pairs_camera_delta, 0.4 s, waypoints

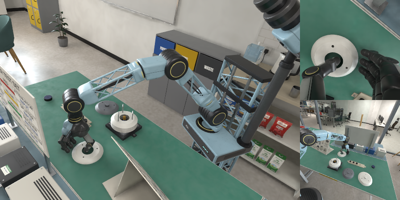R -352 230 1008, -12 81 57, -97 -22 10, 57, tips 0 -41 176, 30 39 178, 0 39 178, -30 39 178. Base. Camera 826, 12 -81 -57

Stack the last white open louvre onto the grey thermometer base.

position x=-1 y=+3 z=+2 rotation rx=-0.1 ry=+0.0 rz=-0.1 grip=-26 thumb thumb_x=+0 thumb_y=+13 thumb_z=+0 index index_x=+0 index_y=-15 index_z=+0 middle middle_x=+0 middle_y=-15 middle_z=+0 ring ring_x=+0 ring_y=-13 ring_z=+0 | base forward=+0 left=+0 turn_left=+0.0
